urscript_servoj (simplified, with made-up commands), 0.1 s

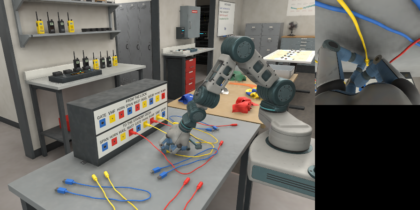R joints 58 -107 40 116 23 2 -2, 529 102 9, 52 1 -86, 60 71 37, 22, tips 0 -25 127, -23 0 98, 0 17 155, -18 0 156. Torso joints 585. Base. Camera -8 963 571, 54 -78 -31, -83 -56 -2
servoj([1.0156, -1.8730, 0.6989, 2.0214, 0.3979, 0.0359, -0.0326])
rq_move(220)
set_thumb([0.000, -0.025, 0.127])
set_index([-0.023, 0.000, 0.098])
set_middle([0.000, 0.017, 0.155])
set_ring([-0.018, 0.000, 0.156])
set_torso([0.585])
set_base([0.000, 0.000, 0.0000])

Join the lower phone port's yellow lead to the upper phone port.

servoj([1.0152, -1.8715, 0.6879, 2.0239, 0.3956, 0.0456, -0.0373])
rq_move(243)
set_middle([0.000, -0.003, 0.144])
set_ring([0.001, 0.000, 0.145])
set_base([0.000, 0.000, -0.0004])
